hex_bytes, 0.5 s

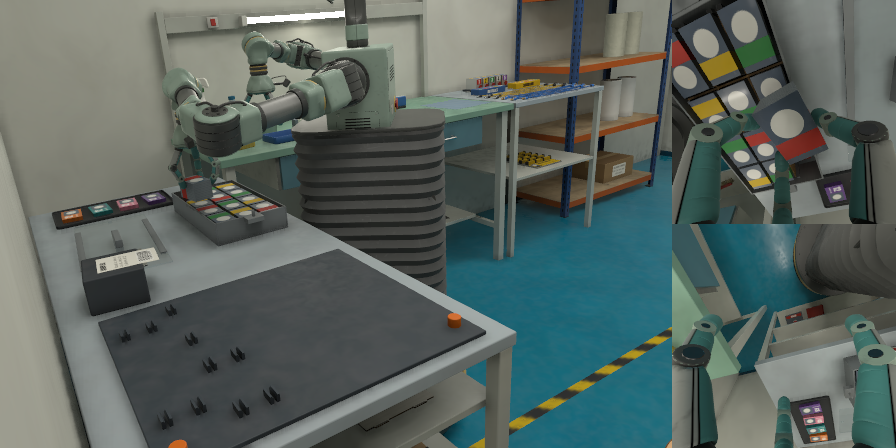R -265 279 1860, 0 100 0, -26 0 -97, 142, tips 0 -82 147, 71 41 147, -71 41 147. L -388 348 1377, 1 100 0, -74 0 -67, 59, tips 0 42 147, 29 -20 145, -29 -20 145. Base. Camera 478, -3 34 94, 100 8 0

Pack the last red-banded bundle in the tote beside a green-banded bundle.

7FF7F78028008008000008008008008008008008008008002F869782C7F07EF966B01800800800800800800800800800800800800
